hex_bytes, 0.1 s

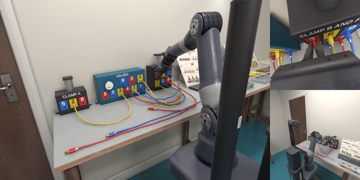R 153 279 1077, -30 77 57, 88 0 47, 15. Base. Camera 398, -2 33 94, 100 7 0

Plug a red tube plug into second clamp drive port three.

804801805800800800FFF800800800
